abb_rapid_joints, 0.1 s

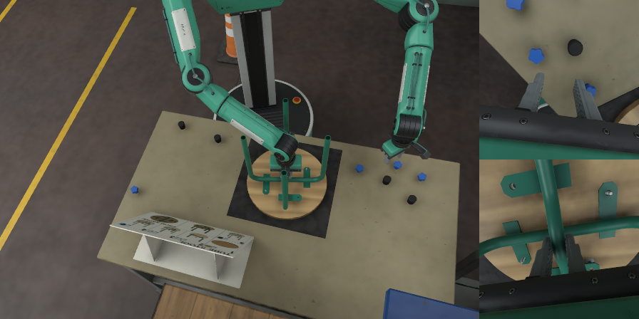R joints 61 -4 -93 45 -111 70 -119, 645 60 71, 0 -1 -100, 14 99 -1, 19. L joints 60 48 -82 65 78 -68 42, 650 447 118, -1 -1 -100, 41 -91 0, 42. Torso joints 773. Base. Camera 1319 -6 1431, -49 -7 -87, 7 99 -12
T_ROB_R: MoveAbsJ [61.2,-3.7,-92.7,44.8,-110.9,69.7,-118.7], vmax, fine, tool0;
T_ROB_R: g_MoveTo 18.6;
T_ROB_L: MoveAbsJ [59.8,48.1,-82.1,65.3,78.0,-68.4,42.4], vmax, fine, tool0;
T_ROB_L: g_MoveTo 41.5;
Set_torso [773.2];
Set_base [0.0,0.0,0.0];

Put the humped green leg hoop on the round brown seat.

T_ROB_R: MoveAbsJ [61.0,-3.9,-92.8,44.4,-111.0,69.4,-118.8], vmax, fine, tool0;
T_ROB_R: g_MoveTo 8.8;
T_ROB_L: MoveAbsJ [59.8,48.2,-82.1,65.4,77.9,-68.4,42.4], vmax, fine, tool0;
Set_base [0.0,-0.1,0.0];
